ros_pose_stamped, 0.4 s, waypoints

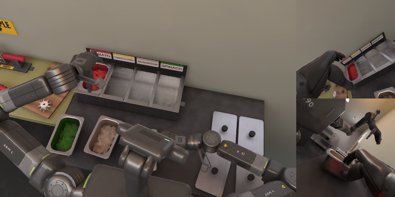R 311 -3 52, -13 69 -71, -13 70 71, 19, tips 15 30 125, 23 64 125, 7 64 125, -10 40 66, -21 39 59. L 433 248 313, 26 0 -97, -97 0 -26, 96, tips 15 12 123, 21 -106 124, 4 -106 125, -13 -107 122, -28 -104 102. Base. Camera -110 -67 1077, 53 12 -84, 22 -97 1
right_pose: {position: {x: 0.3106, y: -0.0027, z: 0.0523}, orientation: {x: 0.087, y: -0.920, z: -0.380, w: 0.036}}
right_gripper: {position: 0.0193}
right_thumb: {thumb_x: 0.0151, thumb_y: 0.0299, thumb_z: 0.1246}
right_index: {index_x: 0.0234, index_y: 0.0640, index_z: 0.1254}
right_middle: {middle_x: 0.0066, middle_y: 0.0643, middle_z: 0.1252}
right_ring: {ring_x: -0.0097, ring_y: 0.0400, ring_z: 0.0657}
right_little: {little_x: -0.0210, little_y: 0.0393, little_z: 0.0594}
left_pose: {position: {x: 0.4332, y: 0.2483, z: 0.3127}, orientation: {x: -0.701, y: 0.702, z: -0.092, w: 0.091}}
left_gripper: {position: 0.0960}
left_thumb: {thumb_x: 0.0151, thumb_y: 0.0120, thumb_z: 0.1231}
left_index: {index_x: 0.0211, index_y: -0.1057, index_z: 0.1242}
left_middle: {middle_x: 0.0040, middle_y: -0.1062, middle_z: 0.1253}
left_ring: {ring_x: -0.0125, ring_y: -0.1069, ring_z: 0.1215}
left_little: {little_x: -0.0281, little_y: -0.1044, little_z: 0.1022}
base: {forward: 0.0000, left: 0.0000, turn_left: 0.000}

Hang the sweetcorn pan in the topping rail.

right_gripper: {position: 0.0053}
right_thumb: {thumb_x: 0.0152, thumb_y: 0.0376, thumb_z: 0.1247}
right_index: {index_x: 0.0234, index_y: 0.0563, index_z: 0.1254}
right_middle: {middle_x: 0.0066, middle_y: 0.0566, middle_z: 0.1252}
right_ring: {ring_x: -0.0097, ring_y: 0.0402, ring_z: 0.0658}
right_little: {little_x: -0.0216, little_y: 0.0392, little_z: 0.0588}
left_pose: {position: {x: 0.4332, y: 0.2482, z: 0.3128}, orientation: {x: -0.701, y: 0.702, z: -0.093, w: 0.091}}
